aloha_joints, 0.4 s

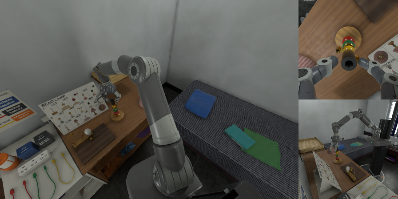R joints 8 46 32 78 -46 74 -57, 698 130 987, 0 0 -100, 45 89 0, 43, tips 0 -34 176, 30 125 157, 0 32 178, -30 125 157. Torso joints 780. Base. Camera 12 122 1650, 62 -29 -73, -43 -90 0
[0.144, 0.804, 0.554, 1.358, -0.798, 1.291, -0.988, 0.28, 0.000, -0.034, 0.176, 0.030, 0.125, 0.157, 0.000, 0.032, 0.178, -0.030, 0.125, 0.157, 0.780, 0.000, 0.000, 0.000]

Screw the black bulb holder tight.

[0.217, 0.843, 0.691, 1.357, -0.933, 1.338, -1.759, 0.28, 0.000, -0.034, 0.176, 0.030, 0.125, 0.157, 0.000, 0.032, 0.178, -0.030, 0.124, 0.157, 0.779, 0.000, 0.000, 0.000]
